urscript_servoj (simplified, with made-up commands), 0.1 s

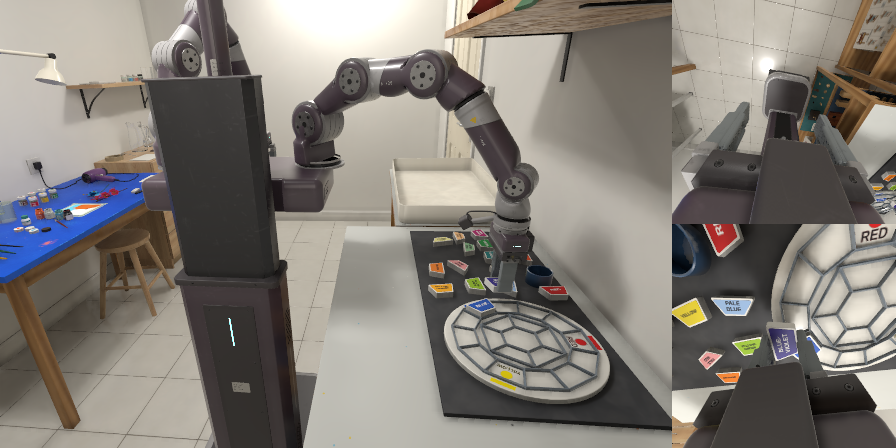R joints 118 53 21 70 2 37 -31, -156 -612 899, 2 1 -100, -100 -3 -2, 36. L joints -22 15 21 120 0 25 22, 342 71 1023, 0 0 -100, 0 -100 0, 94. Torso joints 792. Base. Camera -909 -353 1342, 92 12 -38, 11 -99 -4
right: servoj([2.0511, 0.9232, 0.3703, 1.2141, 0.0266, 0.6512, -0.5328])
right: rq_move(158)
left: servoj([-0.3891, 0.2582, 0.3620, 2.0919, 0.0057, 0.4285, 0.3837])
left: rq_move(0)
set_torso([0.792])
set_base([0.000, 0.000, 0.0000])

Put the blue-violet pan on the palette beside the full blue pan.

right: servoj([2.0768, 0.9925, 0.3358, 1.1348, 0.0090, 0.6869, -0.5303])
right: rq_move(185)
left: servoj([-0.3885, 0.2587, 0.3622, 2.0917, 0.0038, 0.4278, 0.3849])
